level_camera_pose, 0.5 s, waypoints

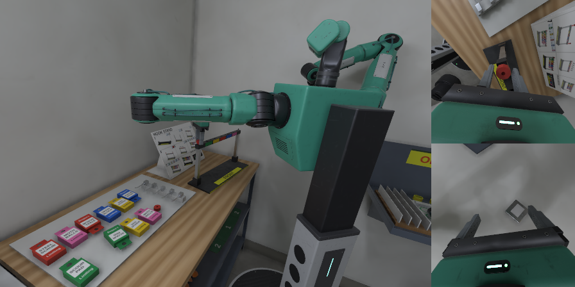R 612 56 1164, 69 57 44, -67 74 9, 110. L -59 335 1034, 0 100 0, -46 0 89, 41. Base. Camera 608, 3 31 95, 100 -9 0
R653514541569557544433574509110 L485584509500600500454500589041 B500500500

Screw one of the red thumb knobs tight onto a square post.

L485584509500600500400500500041
